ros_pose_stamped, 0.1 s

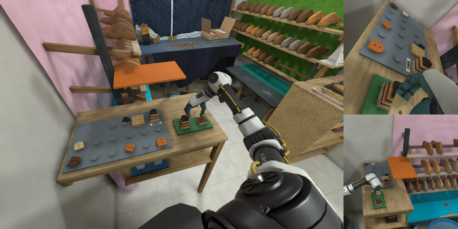R 457 -439 105, 0 0 -100, 50 86 0, 48, tips 15 14 124, 23 77 125, 6 77 125, -10 43 56, -22 42 51. Base. Head -31 44. Camera 61 -49 624, 62 -38 -69, -52 -85 0
pose: {position: {x: 0.4572, y: -0.4394, z: 0.1053}, orientation: {x: -0.260, y: -0.966, z: -0.001, w: 0.001}}
gripper: {position: 0.0475}
thumb: {thumb_x: 0.0152, thumb_y: 0.0141, thumb_z: 0.1245}
index: {index_x: 0.0233, index_y: 0.0768, index_z: 0.1254}
middle: {middle_x: 0.0060, middle_y: 0.0765, middle_z: 0.1253}
ring: {ring_x: -0.0104, ring_y: 0.0431, ring_z: 0.0560}
little: {little_x: -0.0223, little_y: 0.0422, little_z: 0.0509}
base: {forward: 0.0000, left: 0.0000, turn_left: 0.000}
head: {pan: -0.549, tilt: 0.760}

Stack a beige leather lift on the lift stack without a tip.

pose: {position: {x: 0.4521, y: -0.4822, z: 0.1054}, orientation: {x: -0.172, y: -0.985, z: 0.002, w: -0.001}}
gripper: {position: 0.0330}
thumb: {thumb_x: 0.0162, thumb_y: 0.0273, thumb_z: 0.1225}
index: {index_x: 0.0229, index_y: 0.0713, index_z: 0.1247}
middle: {middle_x: 0.0062, middle_y: 0.0703, middle_z: 0.1240}
ring: {ring_x: -0.0108, ring_y: 0.0426, ring_z: 0.0556}
little: {little_x: -0.0219, little_y: 0.0423, little_z: 0.0509}
base: {forward: 0.0000, left: 0.0000, turn_left: -0.001}
